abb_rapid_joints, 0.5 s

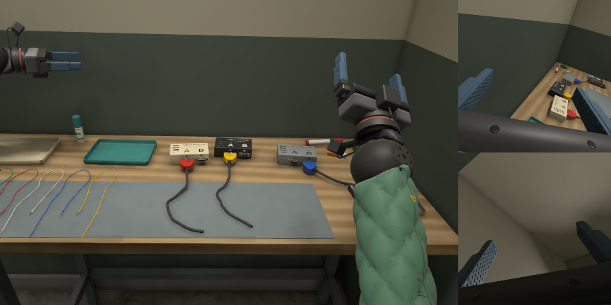R joints 31 50 -15 107 2 1 81, 871 -398 1229, 79 40 47, -57 75 32, 110. L joints 46 81 -47 123 36 -10 -131, 757 376 1141, 85 -53 -9, -53 -85 1, 110. Torso joints 654. Camera 218 -527 1399, 72 48 -50, 57 -82 3
T_ROB_R: MoveAbsJ [30.9,50.2,-15.4,107.4,1.9,0.7,80.6], vmax, fine, tool0;
T_ROB_R: g_MoveTo 110.0;
T_ROB_L: MoveAbsJ [46.0,81.5,-47.4,123.5,36.0,-10.4,-130.9], vmax, fine, tool0;
T_ROB_L: g_MoveTo 110.0;
Set_torso [654.3];

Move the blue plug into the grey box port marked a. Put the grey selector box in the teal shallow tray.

T_ROB_R: MoveAbsJ [43.5,47.0,-30.2,98.0,-22.4,16.9,65.4], vmax, fine, tool0;
T_ROB_L: MoveAbsJ [45.7,81.5,-47.2,123.6,35.7,-10.3,-130.6], vmax, fine, tool0;
Set_torso [655.2];
